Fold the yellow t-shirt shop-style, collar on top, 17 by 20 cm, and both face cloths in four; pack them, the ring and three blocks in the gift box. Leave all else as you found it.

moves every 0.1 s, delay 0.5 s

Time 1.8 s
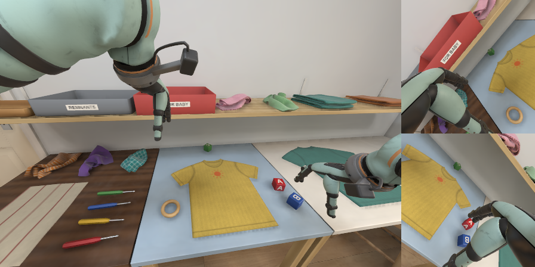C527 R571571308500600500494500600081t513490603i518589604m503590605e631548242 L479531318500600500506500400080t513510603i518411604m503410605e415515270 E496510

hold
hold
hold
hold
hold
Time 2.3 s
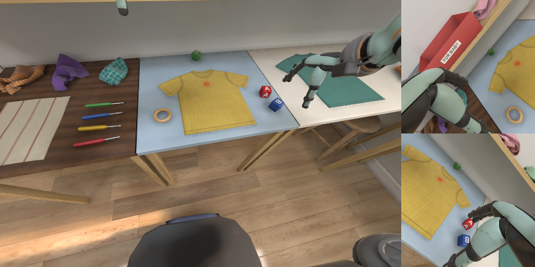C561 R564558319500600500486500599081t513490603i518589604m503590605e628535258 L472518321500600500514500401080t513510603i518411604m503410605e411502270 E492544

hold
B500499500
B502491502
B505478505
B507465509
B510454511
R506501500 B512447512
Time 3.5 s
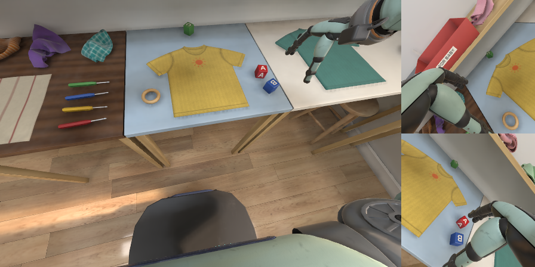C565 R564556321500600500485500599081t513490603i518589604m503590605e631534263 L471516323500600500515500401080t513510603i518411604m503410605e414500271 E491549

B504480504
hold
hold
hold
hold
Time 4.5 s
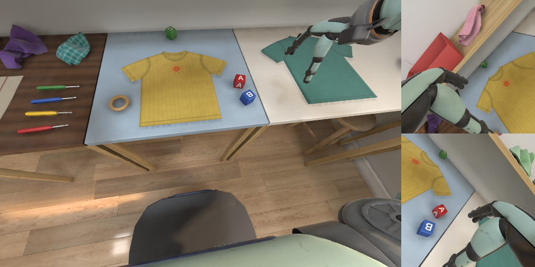C565 R563556321500600500485500599081t513490603i518589604m503590605e629534261 L470516322500600500515500401080t513510603i518411604m503410605e411500270 E491549

hold
R497502498t500504501i500496501m500496500 L499505498t500496501i500504501m500504500
R493505498t500510501i500490501m500490500 L497512496t500490501i500510501m500510500
R488509498t500511501i500488501m500488500 L494520495t500489501i500512501m500512500
R484512498t500513500i500488500m500488500 L493526494t500487500i500512500m500512500
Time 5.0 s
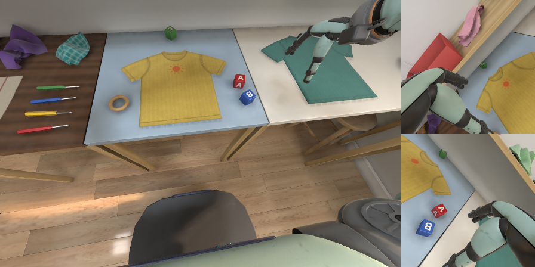C566 R563556321500600500485500599081t513490603i518589604m503590605e628534261 L470516322500600500515500401080t513510603i518411604m503410605e411500270 E491549

R481515498t500511500i500489500m500488500 L492530493t500489500i500511500m500512500
R480517498t500511500i500490500m500489500 L492533492t500489500i500510500m500511500
R480517497t500508500i500495500m500496500 L492534492t500492500i500505500m500504500
R480516497t500502500i500499500m500499500 L492534493t500498500i500501500m500501500e486523502
R480516497t500502500i500498500m500499500 L492534492t500498500i500502500m500501500e487523502
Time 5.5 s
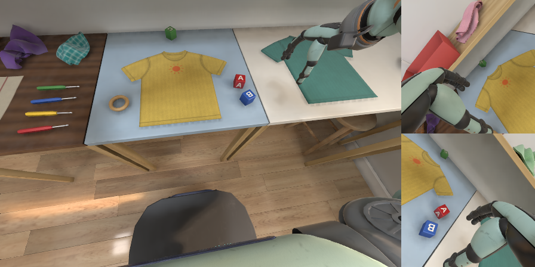C566 R560560321500600500485500599067t513499605i518578606m503580605e626537265 L469523321500600500515500401067t513501605i518422606m504420605e406505270 E491549

R480517497t501511499i500491499m500495499 L492534492t500489499i500509499m500505499e489522500
R480517497t500501500i500498500m500498500 L493534493t500499500i500502500m500502500
R480516497t500506499i500496499m500497499 L493533492t500494500i500504500m500503500
R480517497500499500500t499495500i500504500m500500501 L492535492t500505500i500496500m500500501
R480517498 L492534493t500503500
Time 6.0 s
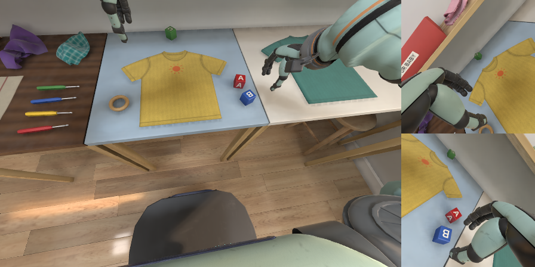C566 R549570320500600500485500599046t513511605i518568606m503570605e621545275 L465542318500600500515500401045t513489605i518432606m504430605e398515269 E491549

R480517498 L493534493
R480516498t500498500e482522513 L493534492500499500500t500502500
R480516498 L492534492
R480517497 L492534493
R480517497 L493534493
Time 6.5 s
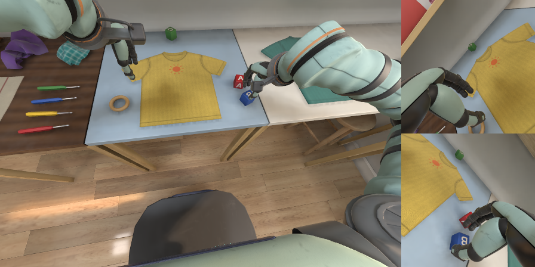C565 R538580319500600500485500599038t513515604i518564605m503566605e613553284 L461562314500600500515500401038t513485605i518436605m504434605e393526268 E491549

R481517497 L493534492
R482516498 L493532493
R483514498 L495528494
R487510498 L496522494
R492506498 L497515495
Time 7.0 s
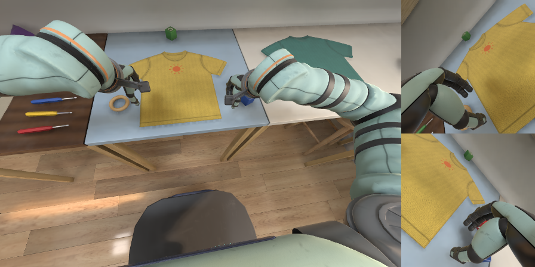C566 R527590318500600500485500599042t512512604i518567605m503567606e603563290 L457582311500600500516500401042t513488604i518433605m504434606e388537266 E491549

R496502498 L499507497
L500501499
hold
hold
L500498499
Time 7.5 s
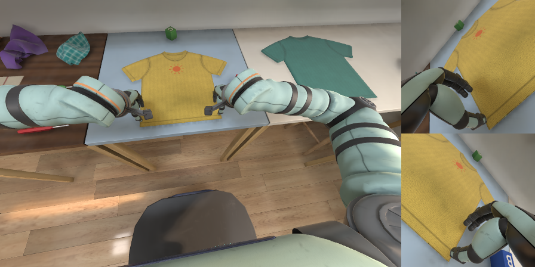C566 R519599318500600500485500599042t512512604i518567605m503567606e596570292 L454598308500600500516500401042t513488604i518433605m504434606e386547263 E491549

R500499499
L500497499
L501496498
L501497498
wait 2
R500500500 L500500500
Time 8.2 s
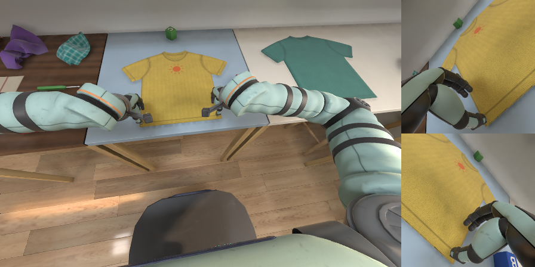C566 R518599318500600500485500599042t512512604i518567605m503567606e595570292 L454599308500600500516500401042t513488604i518433605m504434606e386547263 E491549

R500502501 L500502501
R500504501 L501505502
R500505502 L501507503
R500506502 L501508503
R500506502 L500507503
R500504502 L500505502
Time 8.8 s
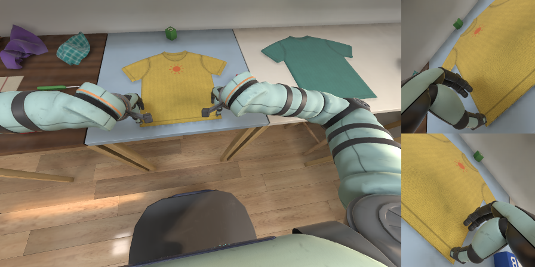C566 R518600318500600500485500599042t512512604i518567605m503567606e595571292 L454599308500600500516500401042t513488604i518433605m504434606e386547263 E491549

R499502501 L501503501
R500500500501499501500
R500499499
R500499498500500500500
hold
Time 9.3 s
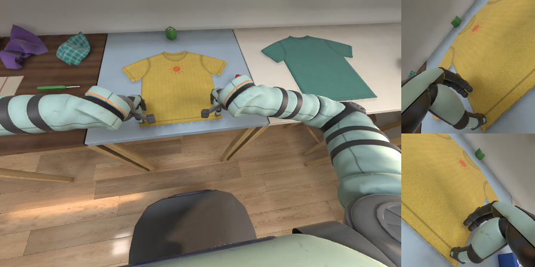C566 R518603320500600500485500599042t512512604i518567605m503567606e595573291 L454603310500600500516500401042t513488604i518433605m504434606e387550264 E491549

R500498499
L500499499
R500499499
R500500499 L500500499
R500501499
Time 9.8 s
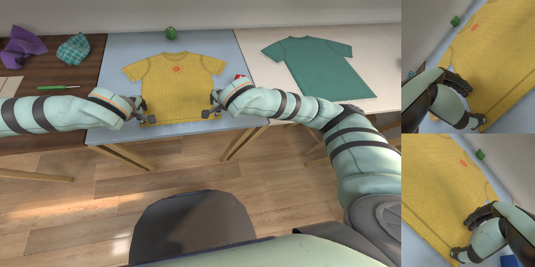C566 R518605320500600500484500599042t512512604i518567605m503567606e595574290 L454604310500600500516500401042t513488604i518433605m504434606e387551264 E491549

R500501499 L500500499
hold
R500499499 L501499499
R500500499 L501500499
hold
hold
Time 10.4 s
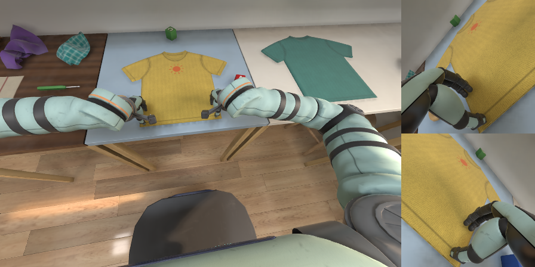C566 R518605320500600500484500599042t512512604i518567605m503567606e595574290 L454605310500600500516500401042t513488604i518433605m504434606e387552264 E491549

R500500499 L500500499
hold
L500500499
Rm500500499
hold
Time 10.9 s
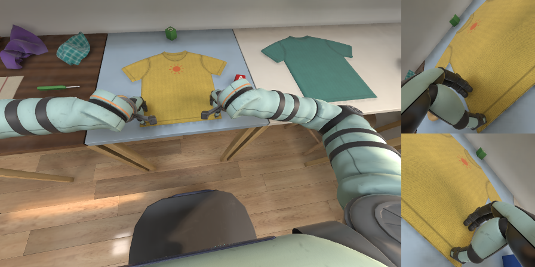C566 R518606320500600500484500599042t512512604i518567605m503567606e595574290 L454606310500600500516500401042t513488604i518433605m504434606e387552264 E491549

hold
hold
R500499499
R500500499 L500500499
hold
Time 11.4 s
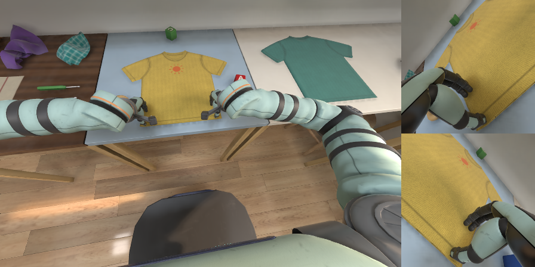C565 R518606320500600500484500599042t512512604i518567605m503566606e595575290 L454606310500600500516500401042t513488604i518433605m504434606e387552264 E491549

L500500499
R500500499m500500501 L500501499m500500499
Rt501500501
hold
R500501499 Lm500499500
L500501499
R500500499
hold
Rt501499500
hold
Li500501501m500500501
Rt501499499
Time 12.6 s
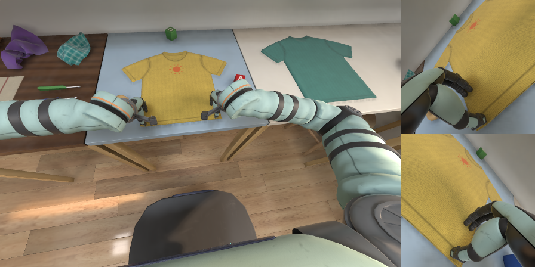C565 R518606320500600500484500599042t513512605i518567605m503567606e595575290 L454607310500600500516500401042t513488604i518433605m504433605e387553264 E491549

hold
Lt500501500
Rm500500499
L500501499500500500500
hold
Li500500499
Rt500500501
Rm500500501
hold
Rt500502500i500498500m500499500 Lt500498500i500502500m500503500
Rt500505500i500495500m500495500 Lt500495500i500505500m500505500
hold
Rt500505500i500495500m500495500 Lt500495500i500504500m500505500
Rt500505500i500495500m500495500 Lt500496500i500504500m500505500
Rm500495500 Lt500496500i500504500m500505500
Rt500505500i500496500m500495500 Lt500496500i500504500m500505500
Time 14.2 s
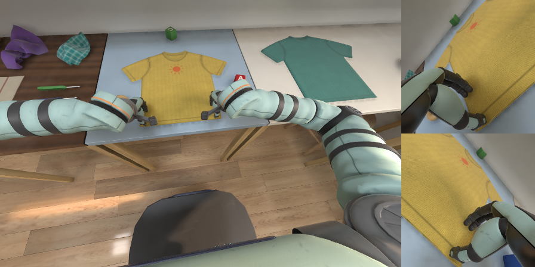C565 R518606320500600500484500599041t513512605i518566605m503566605e595575290 L454607310500600500516500401041t513488604i518434605m504434605e387553264 E491549

Rt500505500i500495500m500495500 Lt500496500i500504500m500505500
R500501500t500505500m500495500 Lt500495500i500504500m500505500
Rt500506500i500495500m500495500 Li500504500m500505500
Rt500506500i500495500m500495500 Lt500495500i500504500m500505500
R501500499t500506500i500495500m500495500 Lt500495500i500504500m500505500
